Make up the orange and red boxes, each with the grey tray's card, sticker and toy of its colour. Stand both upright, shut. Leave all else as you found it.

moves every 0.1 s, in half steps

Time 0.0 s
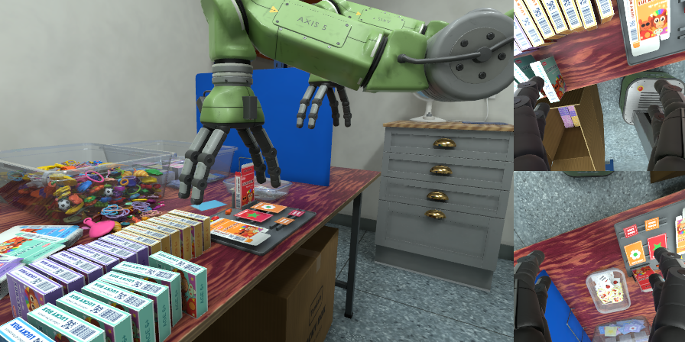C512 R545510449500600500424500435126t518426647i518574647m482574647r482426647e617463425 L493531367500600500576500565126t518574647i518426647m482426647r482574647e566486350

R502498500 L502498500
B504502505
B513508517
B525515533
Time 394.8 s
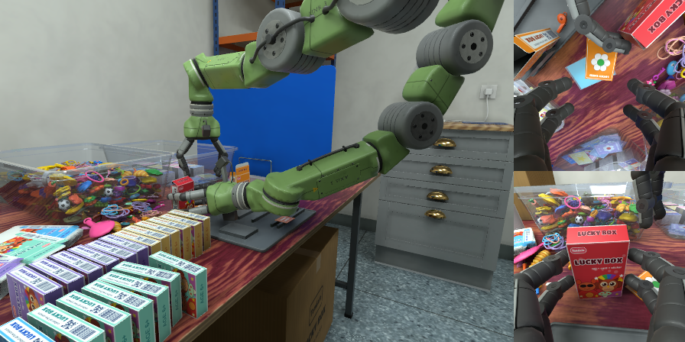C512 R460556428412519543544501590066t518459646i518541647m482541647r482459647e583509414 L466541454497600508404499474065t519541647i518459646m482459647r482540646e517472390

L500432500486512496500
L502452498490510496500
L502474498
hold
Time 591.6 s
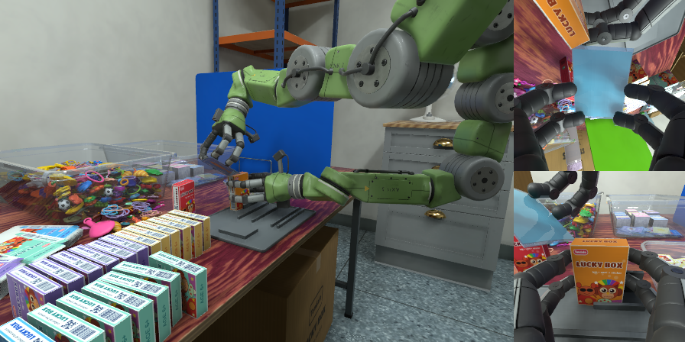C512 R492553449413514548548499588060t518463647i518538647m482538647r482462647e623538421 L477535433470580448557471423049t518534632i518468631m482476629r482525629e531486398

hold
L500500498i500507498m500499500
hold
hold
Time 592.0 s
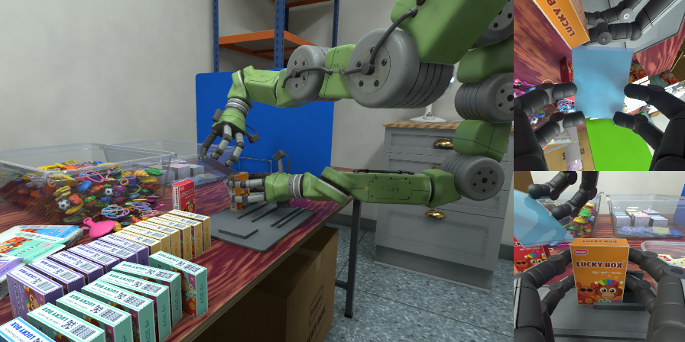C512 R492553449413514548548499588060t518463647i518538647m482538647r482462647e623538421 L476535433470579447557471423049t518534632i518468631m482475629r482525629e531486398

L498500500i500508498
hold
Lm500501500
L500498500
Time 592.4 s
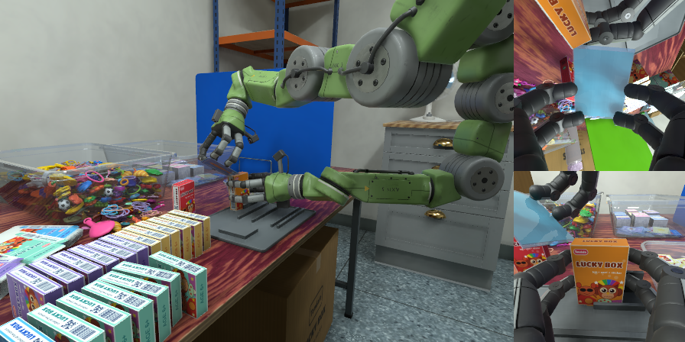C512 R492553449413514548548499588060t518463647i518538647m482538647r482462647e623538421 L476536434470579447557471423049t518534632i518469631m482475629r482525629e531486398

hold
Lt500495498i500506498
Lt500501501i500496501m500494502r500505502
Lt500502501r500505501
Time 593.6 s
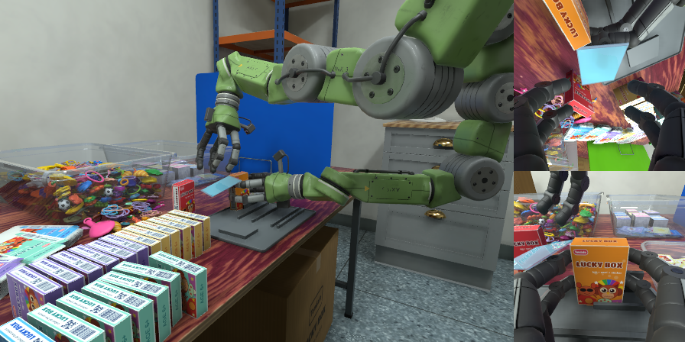C512 R492553448413514548548499588060t518463647i518538647m482538647r482462647e623538421 L477537433485593467556480419066t518540643i518459643m482459643r482541643e529487390

L500504492531496477500t500503501
L500506492533496477500t500500499
L502510490533496477500t500499499
L502510490531496477500t500500499
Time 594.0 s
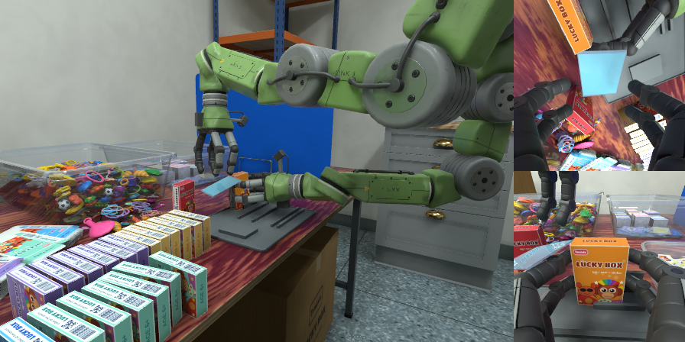C512 R492553448413514548548499588060t518463647i518538647m482538647r482462647e623538421 L477539432502599490555490417066t518540643i518458643m482458643r482541644e526489381

L502510490531494477500t500501501e485520462
L502514490531494477500e487524462
L502514492531496479500e489522464
L502512494526498481500e491518470
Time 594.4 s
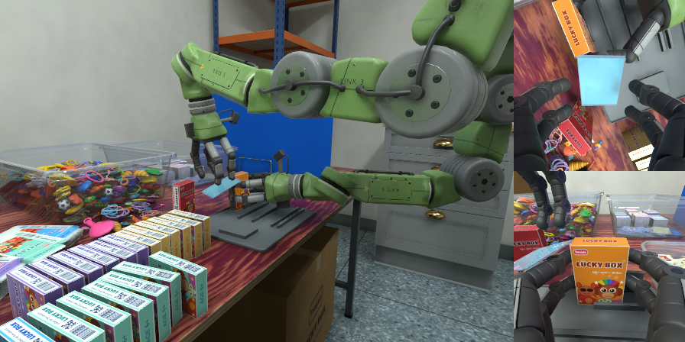C512 R492553448413514548548499588060t518463647i518538647m482538647r482462647e623538421 L478541431518598512557500418067t518542644i518458643m482458643r482541644e523493373

Re498494500 L502510494520498485500
L502508494514498488500
L502502498508498494500
L502502498
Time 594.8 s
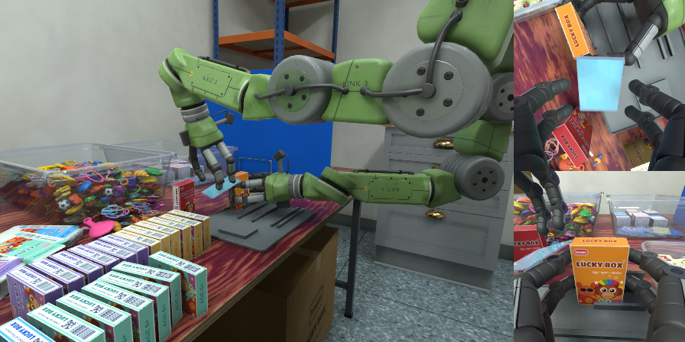C512 R492553448413514548548498588060t518463647i518538647m482538647r482462647e623537421 L478543431525595521558503419067t518542644i518458643m482458643r482541644e522495369

hold
hold
L502518500506500496500t500497496i500503496m500503496r500497496
L502536500510500492500t500495493i500505493m500505493r500495493
L502536500510500490500i500505493m500505493
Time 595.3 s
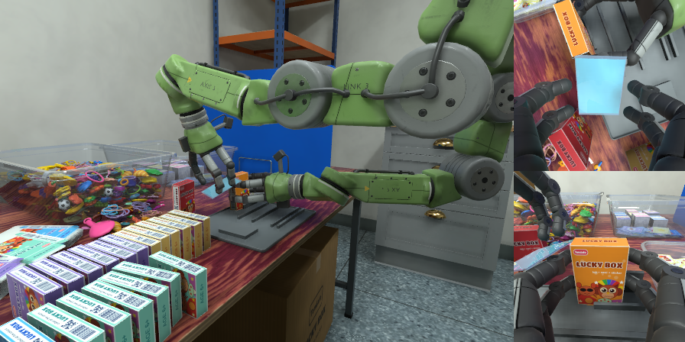C512 R492553448413514548548498588060t518463647i518538647m482538647r482462647e623538421 L479547431527593524559504419061t518539640i518462640m482462640r482538640e522497368

L502522500508500494500t500497495i500504493m500504493r500496493
L502510500t500498497
L502504500502500498500
Lt500499498
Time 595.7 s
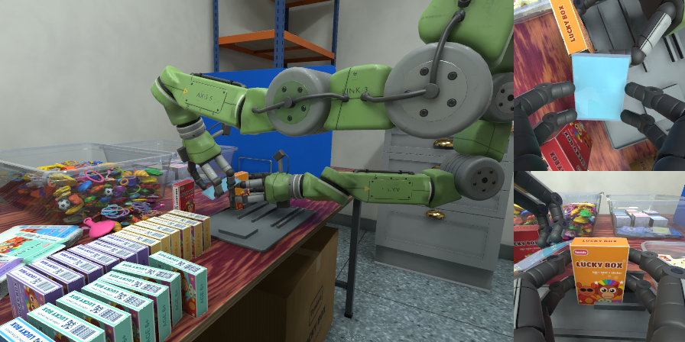C512 R492553448413514548548498588060t518463647i518538647m482538647r482462647e623538421 L479550431530591528559505419053t518535635i518466633m482466633r482534633e521499368

L502500498t500499503i500504499m500504499r500496499
Lt500501502i500501500m500501500r500500499
Lt500499500i500501500m500501500r500499500
Lt500499497i500498501m500498501r500502501
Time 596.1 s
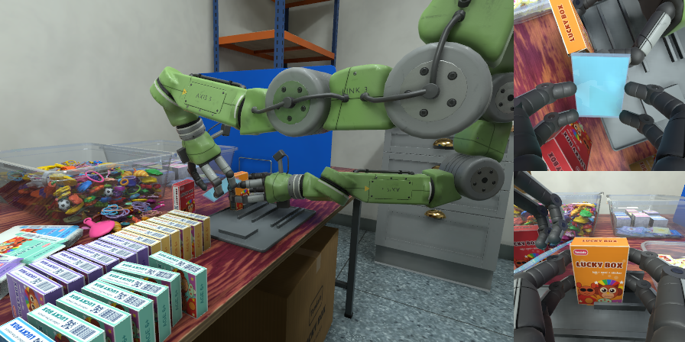C512 R492553448413514548548498588060t518463647i518538647m482538647r482462647e623538421 L479550431531591528559505419052t518535636i518467633m482467633r482533633e521499367

Lt500499497
Lr500501500
hold
Rt500503499i500495499m500496500r500504499 Lt500502502i500497503m500497503r500503503
Rt500504499i500494499m500494500r500506499 L500494500502500498500t500506508i500494509m500494509r500507509
Ri500493499 L500492498504500494500t500506508i500494508m500494508r500506508
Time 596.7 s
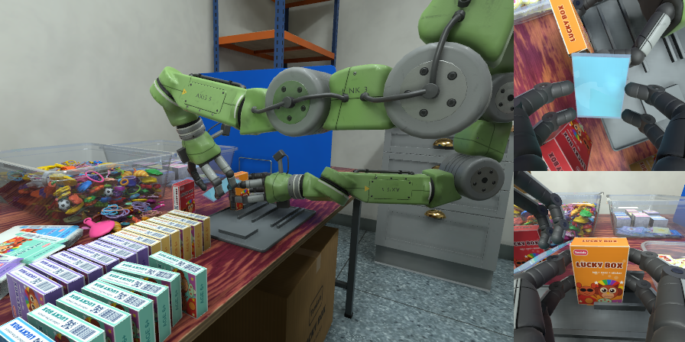C512 R492553448413514548548498588059t518463646i518538647m482537647r482463647e623538421 L479550431531591528559505419058t518536636i518463637m482463637r482537637e521499367

L502494498504502492500m500497505
Rm500494499 L504498500504502490500
L504500502504500490500
L504502502504500492500
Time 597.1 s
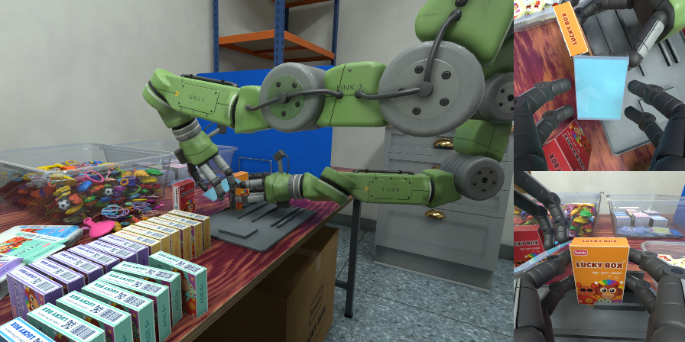C512 R492553448413514548548498588059t518463646i518538647m482537647r482463647e623538421 L479549431537587531558504419065t518540642i518459642m482460642r482541642e519497367

L506506502
L508508502
L506506502
hold
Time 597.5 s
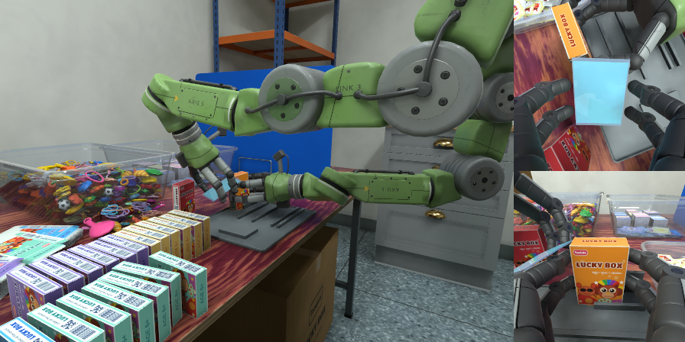C512 R492553448413514548548498588059t518463646i518538647m482537647r482463647e623538421 L480551432539586532558503419065t518540642i518459642m482460642r482541642e519498367

hold
hold
L502498500496500504500t500496495i500505493m500505493r500495493
L502496500494500508500t500495493
L502496498496500508500i500505493m500504493r500495493
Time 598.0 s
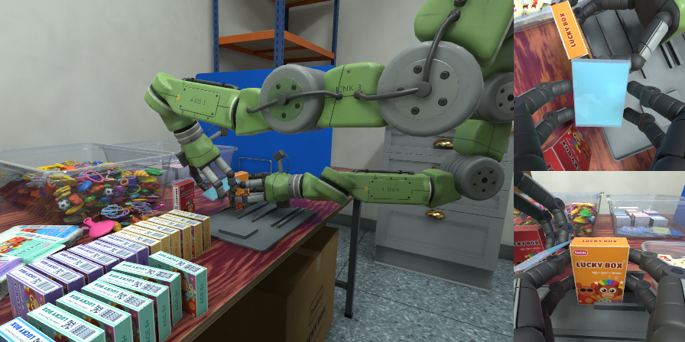C512 R492553448413514548548498588059t518463646i518538647m482537647r482463647e623538421 L480551432537588530558503419058t518537638i518463637m482464637r482537637e519498368

L502498498t500498499i500501500m500500501r500499500
Lt500500505i500504502m500503502r500496502
Lr500497502
Lt500498501i500505498m500505498r500496498
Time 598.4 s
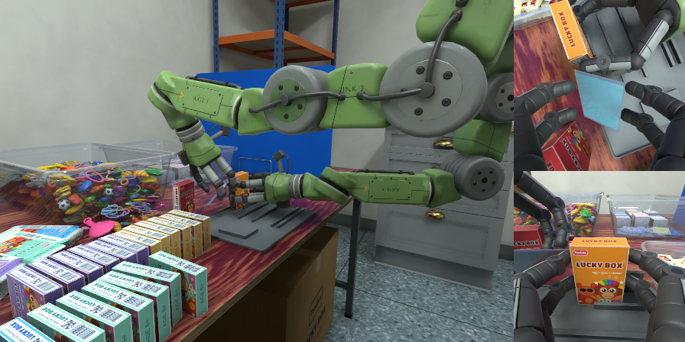C512 R492553448413514548548498588059t518463646i518538647m482537647r482463647e623538421 L480551432535589529558504419055t518537640i518466637m482466637r482533637e520498368

hold
Lt500498494i500499496m500499496r500502497
Lt500499497i500498500m500498500r500502500
Lt500502498i500497499m500497499r500503499
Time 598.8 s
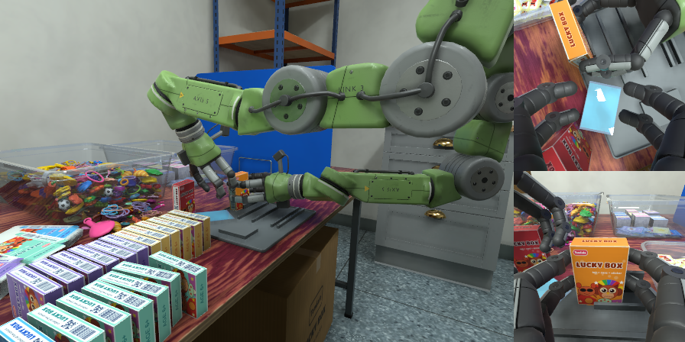C512 R492553448413514548548498588059t518463646i518538647m482537647r482463647e623538421 L480551432535589529558504419050t518534636i518467634m482468634r482533634e520498368

Lt500500499i500500499m500499500r500500499
Lt500501499i500499499m500499499r500501499
L502498500t500499498
Li500499500
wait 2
L504486500496504506500
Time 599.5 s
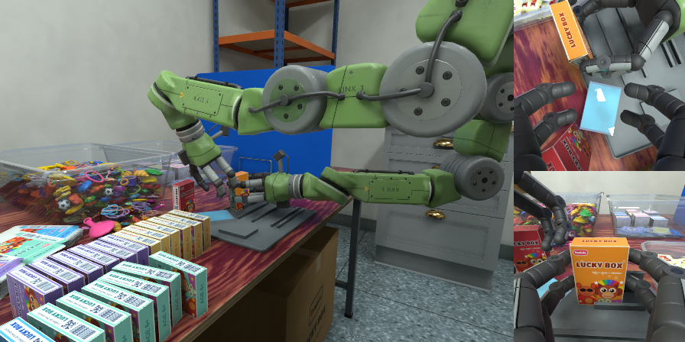C512 R492553448413514548548498588059t518463646i518538647m482537647r482463647e623538421 L480551432535589529558504419052t518534633i518466633m482466634r482534633e520498368

L504474500490506512500
L506466504484508518500
L508466506479510521500
L514466512479512523500
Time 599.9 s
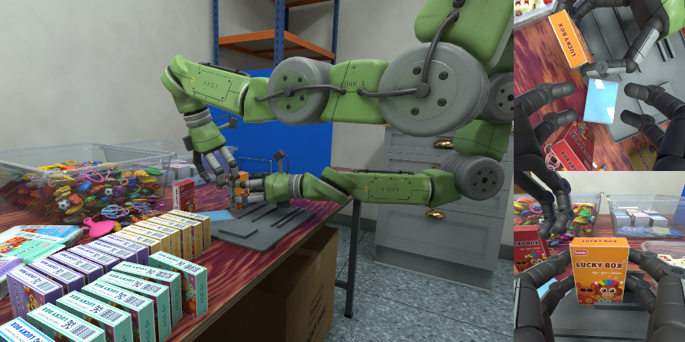C512 R492553448413514548548498588059t518463646i518538647m482537647r482463647e623538421 L481545433526595518553501415052t518534633i518466633m482466634r482534633e522495371

L518468514477512523500
L522478517477512523500
L522490517479512521500
L518500514484510520500
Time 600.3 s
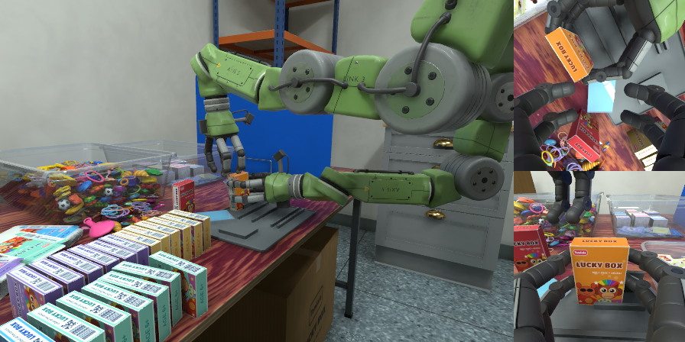C512 R492553448413514548548499588059t518463646i518538647m482537647r482463647e623538421 L484541436510599501545496411052t518534633i518466633m482466634r482534633e527492378

L514506510486508516500
L508508504
L504508500
L502504500500500500500
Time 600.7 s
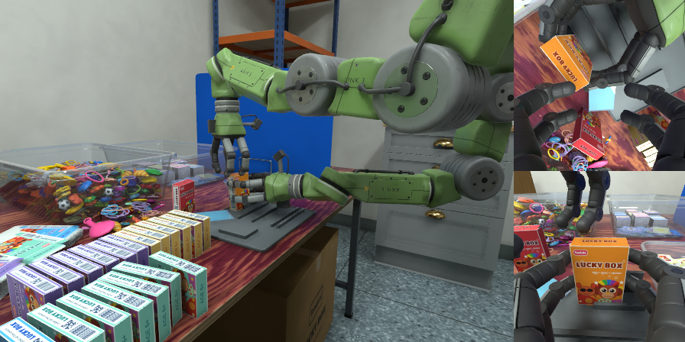C512 R492553449413514548548499588059t518463646i518538647m482537647r482463647e623538421 L486542437503600494543493410052t518534633i518466633m482466634r482534633e530492380

hold
hold
hold
L502500498
L502502498
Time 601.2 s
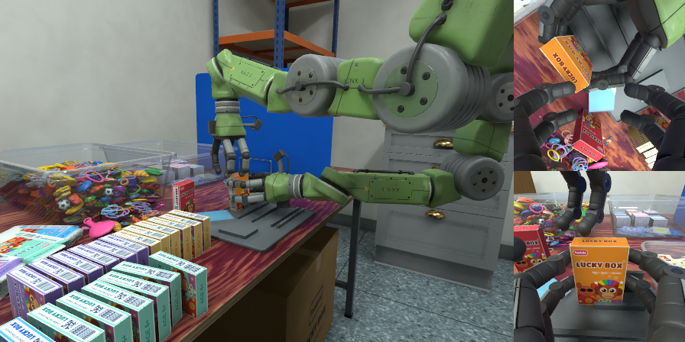C512 R492553448413514548548499588059t518463646i518538647m482537647r482463647e623538421 L486543437503600494543493410052t518534633i518466633m482466634r482534633e530493380

L500502498
L500502498
hold
L502500498
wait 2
L502500498
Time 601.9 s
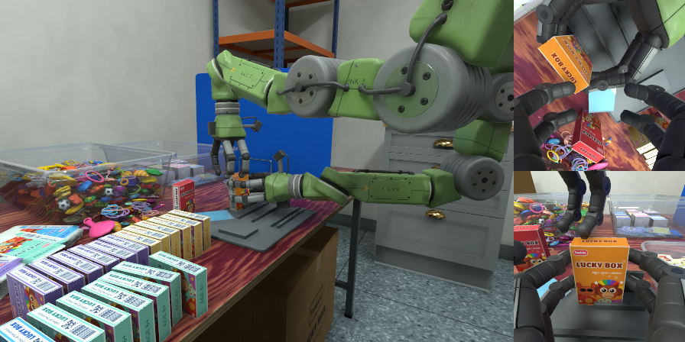C512 R492553448413514548548498588059t518463646i518538647m482537647r482463647e623538421 L486543437503600494543493410052t518534633i518466633m482466634r482534633e530493380

hold
L502500498
hold
L502500500
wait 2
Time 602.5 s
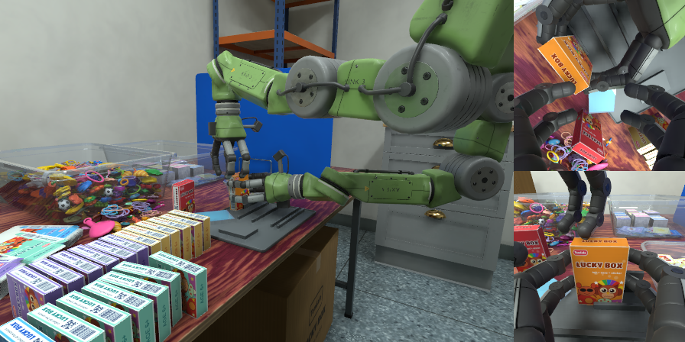C512 R492553448413514548548499588059t518463646i518538647m482537647r482463647e623538421 L486543437503600494543493410052t518534633i518466633m482466634r482534633e530493380

L500500498
hold
hold
hold
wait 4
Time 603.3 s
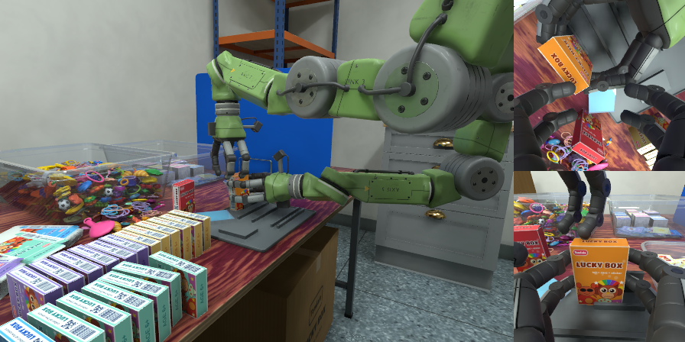C512 R492553448413514548548498588059t518463646i518538647m482537647r482463647e623538421 L486544437503600494543493410052t518534633i518466633m482466634r482534633e530493380

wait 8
Li500499500
hold
hold
L502500498
hold
hold
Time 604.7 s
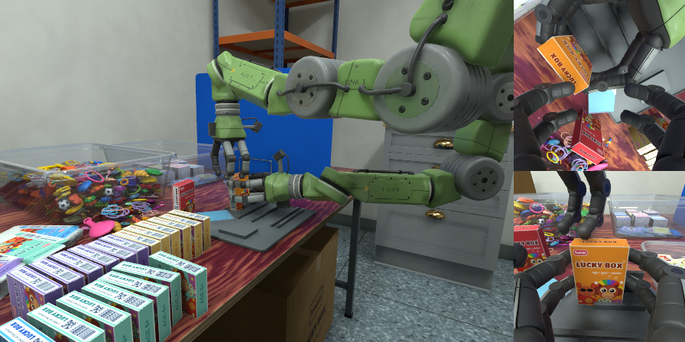C512 R492553448413514548548499588059t518463646i518538647m482537647r482463647e623538421 L486544437503600494543493410052t518534633i518466633m482466634r482534633e530493380

hold
L500486496t500501501i500497504m500498502r500502503
L496474492
L486480482502500502500i500499503
